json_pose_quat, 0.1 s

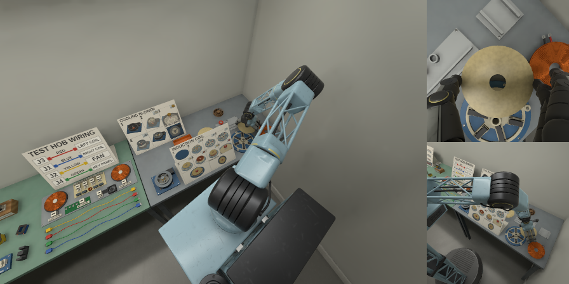R 486 -653 78, 17 -29 -94, -87 -49 0, 148, tips 0 -87 176, 30 109 169, 0 84 178, -30 108 169. Base. Camera -6 155 1135, 43 -38 -82, -67 -75 0
{"arm": {"position": [0.486, -0.653, 0.078], "rotation": [0.086, 0.851, -0.496, 0.147], "gripper": 0.148, "thumb": [0.000, -0.087, 0.176], "index": [0.030, 0.109, 0.169], "middle": [0.000, 0.084, 0.178], "ring": [-0.030, 0.108, 0.169]}, "base": [0.000, 0.000, 0.000]}

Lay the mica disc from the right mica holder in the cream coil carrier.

{"arm": {"position": [0.460, -0.606, 0.078], "rotation": [0.082, 0.859, -0.485, 0.144], "gripper": 0.133, "thumb": [0.000, -0.084, 0.178], "index": [0.030, 0.108, 0.169], "middle": [0.000, 0.078, 0.180], "ring": [-0.030, 0.109, 0.168]}}
